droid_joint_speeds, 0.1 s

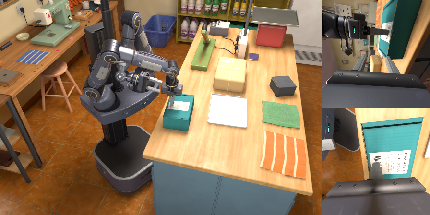R joints -36 42 7 86 -21 68 -72, 421 66 948, 0 0 -100, 82 57 0, 0. L joints -84 41 -10 133 -67 86 65, 308 75 996, 80 56 -21, -17 -12 -98, 55. Torso joints 457. Base. Camera 1273 -768 1938, -57 50 -65, 67 74 -2

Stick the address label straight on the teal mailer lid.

[-0.02, -0.13, 0.05, -0.28, 0.06, 0.41, -0.09, 0.64, 0.00, 0.00, 0.00, 0.00, 0.00, 0.00, 0.00, 0.50, 0.000, 0.000, 0.000, 0.00]
